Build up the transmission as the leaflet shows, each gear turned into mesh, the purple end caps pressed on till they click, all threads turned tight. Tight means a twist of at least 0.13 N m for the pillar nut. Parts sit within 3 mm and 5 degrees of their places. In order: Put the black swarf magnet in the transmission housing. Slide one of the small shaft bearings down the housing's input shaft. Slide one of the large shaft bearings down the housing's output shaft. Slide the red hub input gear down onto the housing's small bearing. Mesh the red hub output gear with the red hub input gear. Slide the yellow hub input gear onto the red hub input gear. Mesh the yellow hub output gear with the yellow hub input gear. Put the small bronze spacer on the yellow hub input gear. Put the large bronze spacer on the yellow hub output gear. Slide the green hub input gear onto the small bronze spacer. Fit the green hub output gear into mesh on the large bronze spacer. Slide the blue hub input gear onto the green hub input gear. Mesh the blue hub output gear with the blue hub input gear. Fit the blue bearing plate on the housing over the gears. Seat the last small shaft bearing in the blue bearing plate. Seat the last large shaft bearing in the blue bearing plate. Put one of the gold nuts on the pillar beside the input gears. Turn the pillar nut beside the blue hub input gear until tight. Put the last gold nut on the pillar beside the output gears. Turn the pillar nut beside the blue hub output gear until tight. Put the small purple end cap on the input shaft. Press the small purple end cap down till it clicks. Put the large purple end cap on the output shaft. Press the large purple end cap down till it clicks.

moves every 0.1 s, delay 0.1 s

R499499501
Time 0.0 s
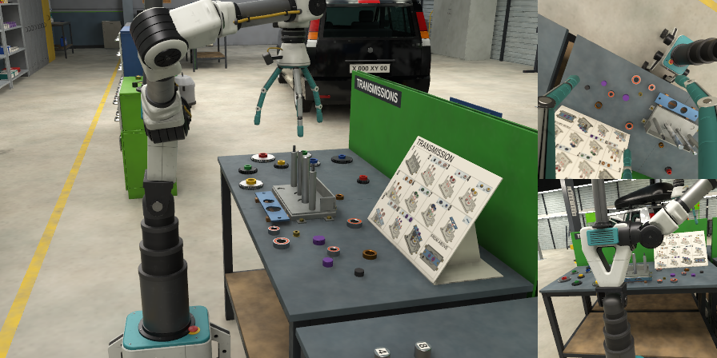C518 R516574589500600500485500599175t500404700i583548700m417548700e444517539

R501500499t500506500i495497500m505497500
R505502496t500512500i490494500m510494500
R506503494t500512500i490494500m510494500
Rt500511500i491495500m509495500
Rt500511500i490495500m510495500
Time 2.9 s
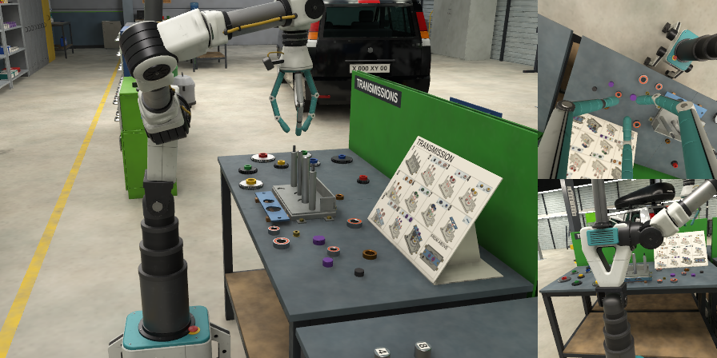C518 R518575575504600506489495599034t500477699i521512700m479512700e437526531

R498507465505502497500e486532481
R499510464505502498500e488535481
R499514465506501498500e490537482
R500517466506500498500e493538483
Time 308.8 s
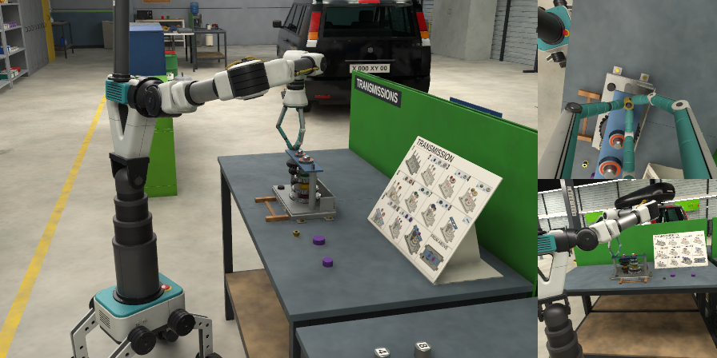C518 R524621707499600500600501490012t500489699i518504699m496507699e486550626

R499499501500500500500i470499490m517479489
Ri469501490m516477489
hold
Ri468502490m515476489
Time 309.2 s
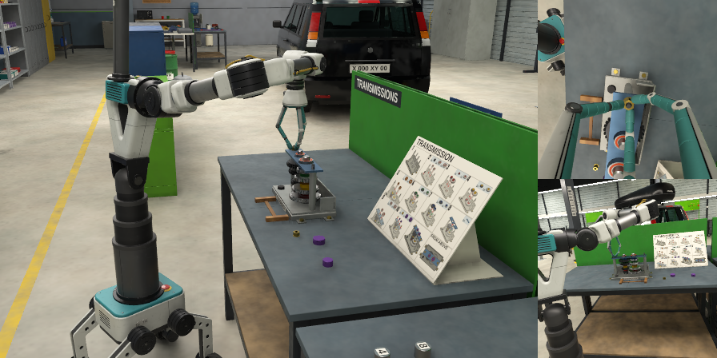C518 R524621707500600500599500483012t500489698i518504699m496507699e486550627

hold
Ri467503490m515475489
Rt501513496i475503493m509478492
Rt501509497i480503495m506482494
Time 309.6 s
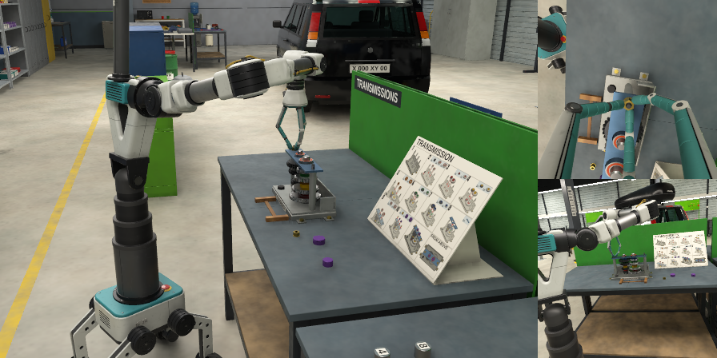C518 R524621707499600500599501485010t500489698i512510698m496506699e486550627

Rt501506498i506492501m504497498
R500498502500500499500t500505499i514496504m506507500
R500497502t500504499i515497504m505508500
R500495502t500503499i515499505m503507501
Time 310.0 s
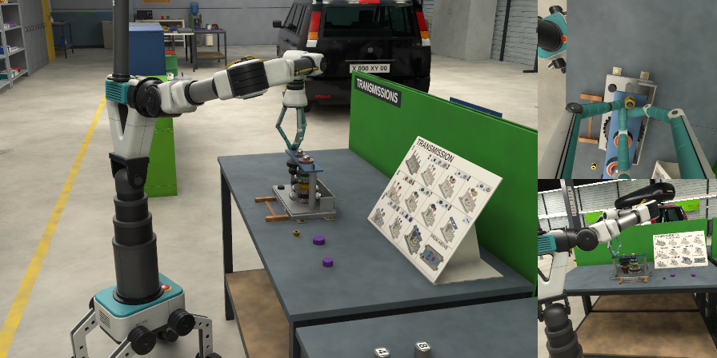C518 R524621706499600499599501484004t500490699i496508693m495495697e486550626

R500492503t500502500m501504501
R499490503i511499504m500502501
R499488503t500502499i509499502
R499487503i508497502m501502500
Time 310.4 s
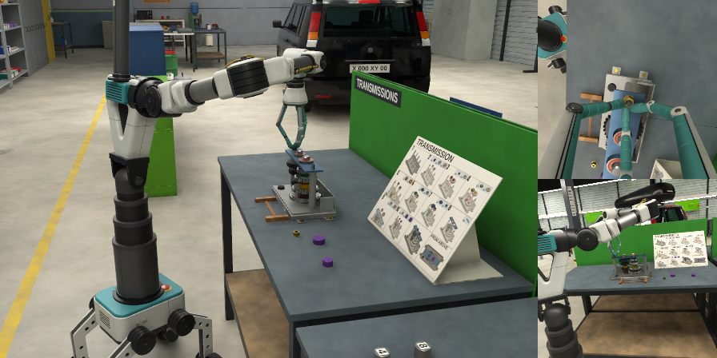C518 R524619706500600500599500484005t500490699i507510697m495500698e486549627

R499488503t500503500i504496501m503501500
Rt500503500
Rt500500501i501500501m500501501
Rt500503501i499499501m501499501
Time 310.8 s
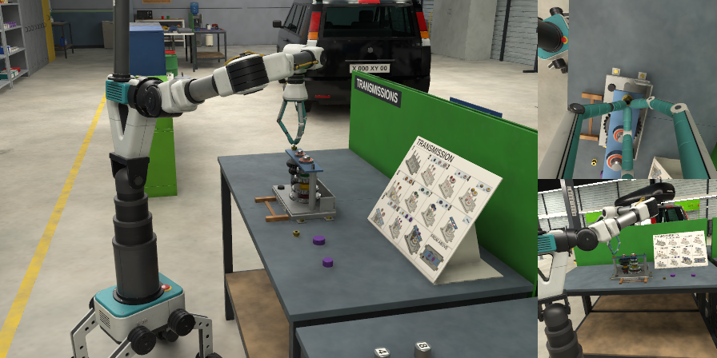C518 R524616707500600500599500484004t500492699i511507698m497502699e485547627

Ri498498501
Rt500505500i497498500
Rt500505499i496498500
Ri496498500
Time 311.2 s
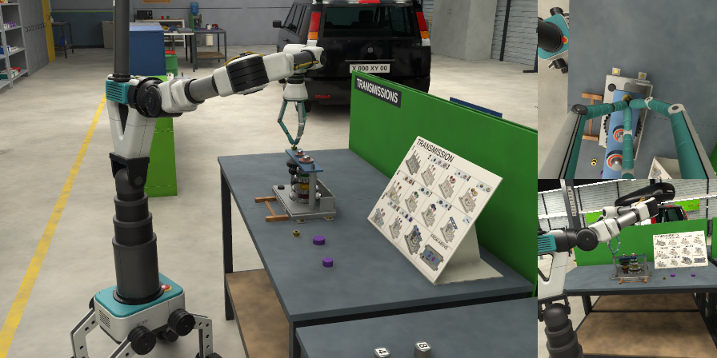C518 R524616707500600500599500484001t500494700i509505699m496504700e485547627

Ri496498500
Ri496497500
Ri495497500
Rt500505498i496498498m505496497
Ri496498497m506495497
hold
Ri496498498m504496498
Rt500497499i501501499m498499499
Rt500489500i508505500m490504500
Rt500485500i511507501m487506500
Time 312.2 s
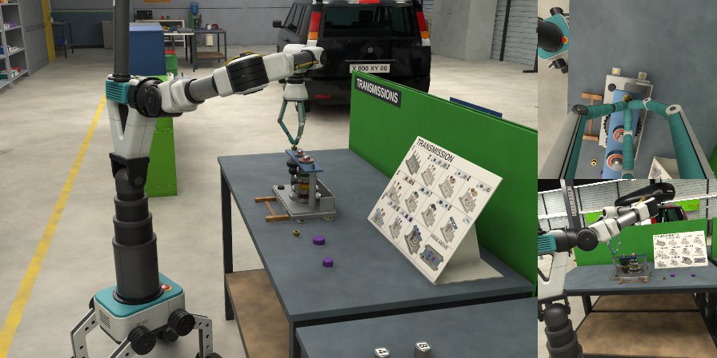C518 R524616707500600500599500484000t500494700i507504699m496504700e485547627

Ri509505501m489506500
hold
hold
hold
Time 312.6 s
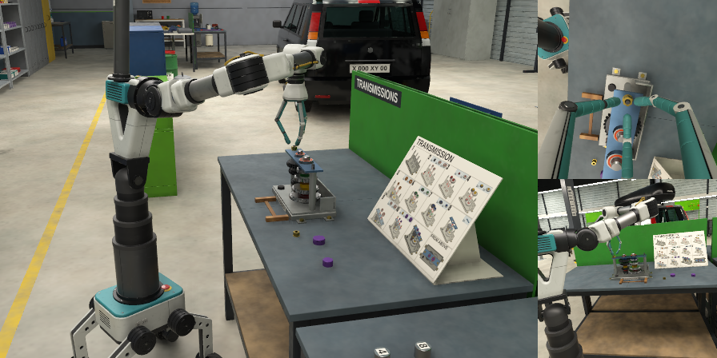C518 R524616707500600500599500484027t500480700i517510700m483510699e485547627

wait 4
R499503500
R499507500
R499512500
R499512500
R498509501
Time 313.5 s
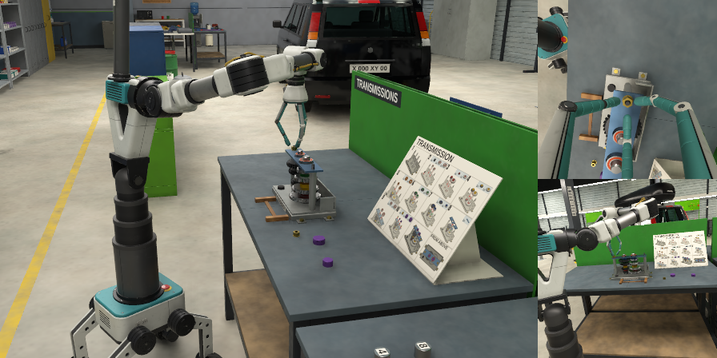C518 R524618707500600500599500484028t500479700i518510700m482510699e486548627

hold
hold
R499499500
R499499500
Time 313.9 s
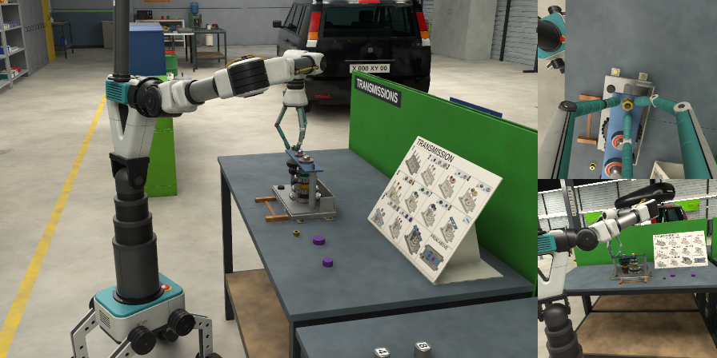C518 R524621707500600500599500484028t500479700i518510700m482510699e486549627

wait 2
R498499500500488500500t500501500i499500500
R498499500500476500500t500503500i497498500m502499500
R498499500500465500500t500505500i495497500m504498500
R499498500500464500500t500505500i495497500m504498500
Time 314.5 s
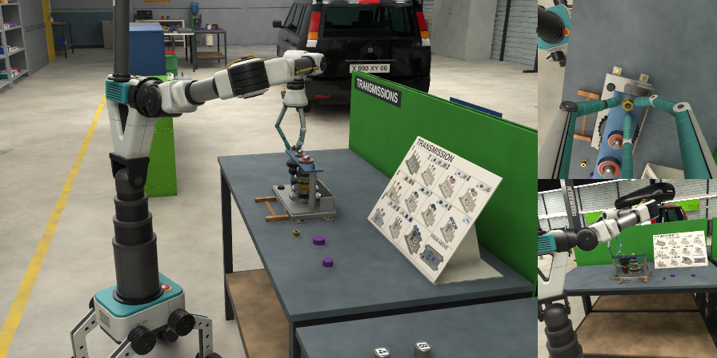C518 R524621707500600500600500499024t500482700i516509700m483510699e486550627

R499498500500473500500t500505500i500500499m504498500
Rt500505500m504498500
Rt500505500m504498500
Rt500500499m504498500
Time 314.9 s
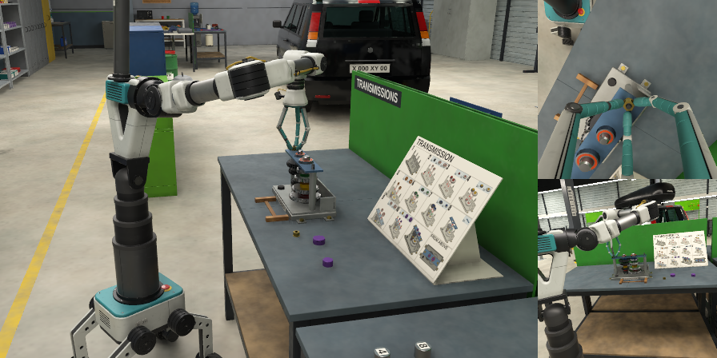C518 R524621707500600500596500528017t500487700i516510699m489507699e486551627

Rt500499499m504498500
Ri501500500m504498500
Rm500499500
R498499501500501500500t500506498i493496498m506496497
R498499501500507500500t500510497i488493496m510494495
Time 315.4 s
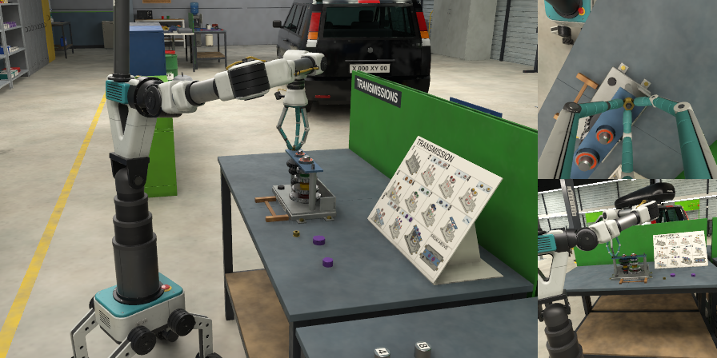C518 R524621707500600500596500528016t500486699i517510699m492505700e486551627

R498499501500514500500t500509497m511494495
R498498501500520499500t500510497i488493496m513493495
R498498501500523499500t500511496i485492495m515491494
R498498501500523500500t500513495i482492493m516489492
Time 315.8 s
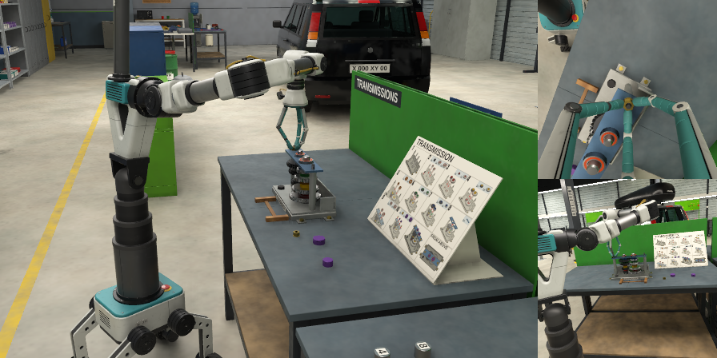C518 R524621707500600500599500513012t500488699i516507699m493505699e486550627

R499498501500523500500t500515494i479492492m518487491
R499498501501523500500t500516494i475492491m519484490
R499498501501523500500t500517494i473493490m519483489
R499498502501519500500i472494490m518482490
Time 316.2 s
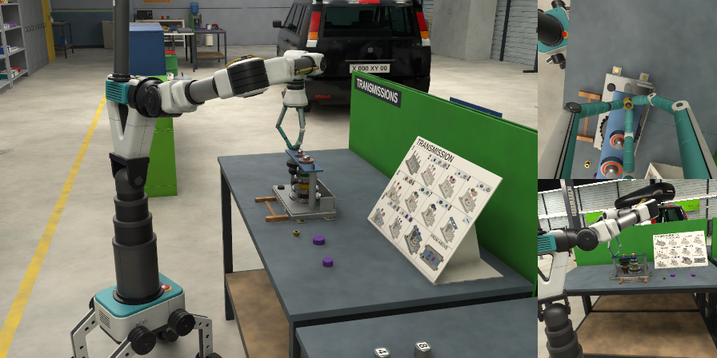C518 R524621707500600500599500488012t500488698i517505699m495506699e486549627

R499498502500514500500m517481490
R499497504500510499500i488485493m514482490
R501497504500509499500t500516494i499491498m517498493
R502498503500508499500t500518494i498491499m522498492
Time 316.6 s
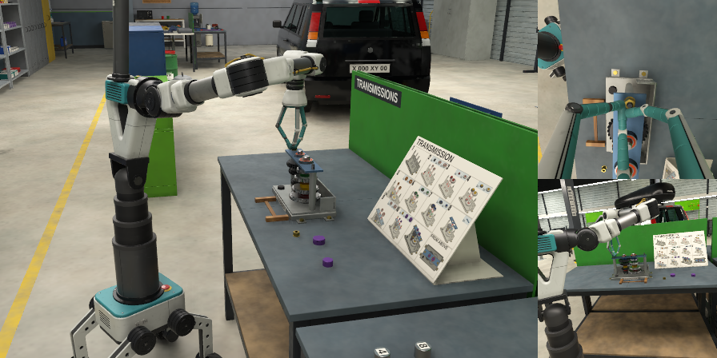C518 R523621706499600499596500471005t500490698i493503691m495492696e486548627

R502498503501509499500
R502498503501513499500
R502499503501517499500t500497501i512499507m503508503
R502499503500521499500i511499507
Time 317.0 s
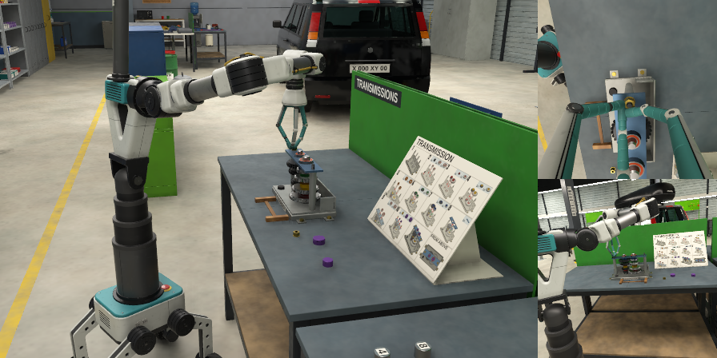C518 R523621707499600500592500461005t500490699i493504692m494493697e485548627

R502500503500523499500e500503498
R502501502500523500500t500504498i510498504m507507499
R502501502501523500500t500513496i502492500m516501495
R502501501501523500500t500520492i494487495m525496489
